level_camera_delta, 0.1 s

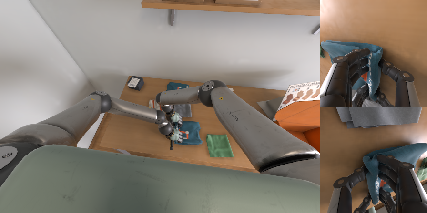R 127 774 332, 36 92 -12, 92 -38 -9, 18, tips 0 -18 144, 23 16 146, 0 18 146, -23 17 146. L 116 776 221, 38 93 2, -92 37 14, 19, tips 0 18 144, 23 -17 146, 0 -18 146, -23 -17 146. Base. Head 7 57. Camera 1624, 0 84 54, 100 0 0

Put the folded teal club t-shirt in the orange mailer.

R502499499500500499499t500500501i500500501m500499501r500499500 L502499500500500499499t500500501i500500501m500500500r500501500 B500500500 E500500
